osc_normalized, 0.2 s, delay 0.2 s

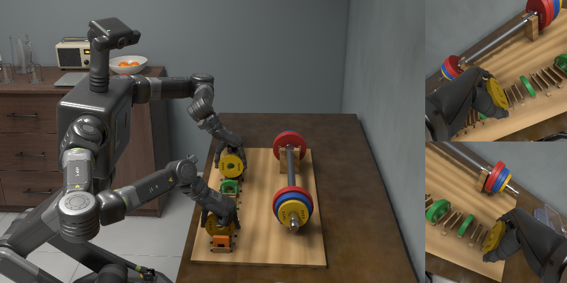R 462 -271 79, -1 14 -99, 100 1 0, 61, tips 15 -7 124, 15 94 127, 6 44 63, -10 41 57, -21 41 52. L 461 73 94, 0 -14 -99, -100 -1 0, 56, tips 15 2 125, 15 -95 126, 6 -44 63, -10 -41 57, -22 -41 52. Base. Camera 615 -1563 951, -12 90 -42, 99 12 -3

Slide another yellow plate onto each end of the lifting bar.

[0.092, -0.026, 0.076, 0.000, 0.000, 0.000, 0.04, 0.009, 0.002, 0.003, 0.000, 0.000, 0.000, 0.000, 0.000, 0.000, 0.000, 0.013, -0.009, 0.000, 0.000, 0.000, 0.118, 0.241, 0.094, 0.000, 0.000, 0.000, 0.13, 0.000, 0.000, 0.000, 0.000, 0.000, 0.000, 0.000, 0.000, 0.000, -0.005, -0.010, -0.009, 0.000, 0.000, 0.000, 0.000, 0.000, 0.000]
